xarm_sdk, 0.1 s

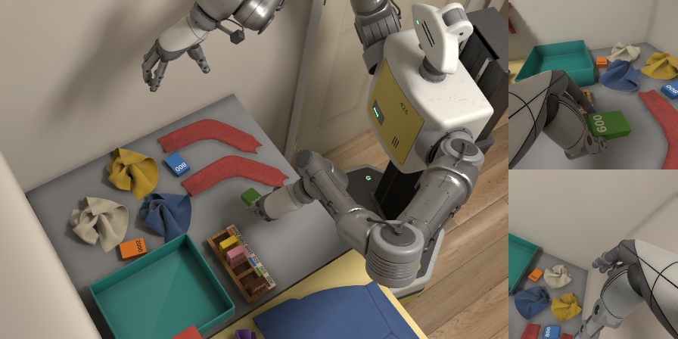R 677 -81 484, 0 0 -100, 100 0 0, 104, tips 9 -10 133, 25 112 135, 7 113 135, -11 113 131. L 525 75 94, 17 -47 -87, -95 -33 -1, 23, tips 14 -22 134, 16 -73 135, 7 -49 68, -11 -46 60. Base. Camera 873 760 1504, -22 -47 -85, -94 34 6
right.set_servo_cartesian([676.5, -81.1, 484.0, -180.0, 0.1, 90.0])
right.set_gripper_position(850)
right.move_thumb(8.8, -10.0, 133.1)
right.move_index(24.9, 112.2, 134.9)
right.move_middle(6.5, 112.7, 135.3)
right.move_ring(-11.4, 113.1, 131.3)
left.set_servo_cartesian([525.1, 74.8, 93.5, -179.1, -30.0, -71.4])
left.set_gripper_position(190)
left.move_thumb(13.8, -21.6, 133.7)
left.move_index(15.8, -73.2, 135.3)
left.move_middle(7.3, -48.9, 67.9)
left.move_ring(-10.8, -46.4, 60.0)
base.move(0.0, 0.0, 0.0)

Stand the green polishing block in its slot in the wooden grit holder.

right.set_servo_cartesian([677.1, -80.6, 483.7, -180.0, 0.0, 90.0])
left.set_servo_cartesian([533.9, 90.1, 106.4, -179.1, -21.0, -71.9])
left.set_gripper_position(67)
left.move_thumb(14.5, -36.3, 130.8)
left.move_index(17.9, -59.0, 131.9)
left.move_middle(7.4, -49.1, 67.9)
left.move_ring(-10.7, -46.0, 60.1)
base.move(-0.1, 0.0, 0.0)
